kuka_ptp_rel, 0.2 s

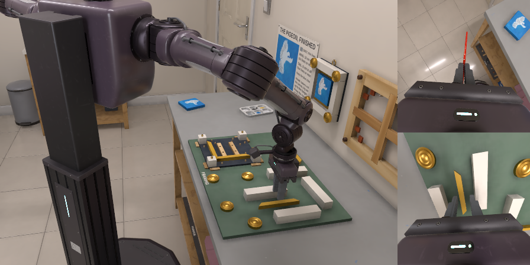R joints 85 114 -119 109 -57 -8 -50, 204 -527 61, 0 0 -100, 75 66 0, 29. L joints -30 98 16 126 -58 -21 135, 439 362 197, 41 8 -91, 18 -98 0, 3. Torso joints 761. Base. Camera -651 -784 725, 74 48 -47, 55 -84 1

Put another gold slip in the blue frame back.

R: PTP_REL {A1 -0.08, A2 -2.07, A3 -3.64, A4 -2.59, A5 3.96, A6 0.48, A7 -2.96}
L: PTP_REL {A1 0.09, A2 -0.06, A3 0.00, A4 0.00, A5 -0.09, A6 0.03, A7 -0.02}
L: GRIP(0.0)
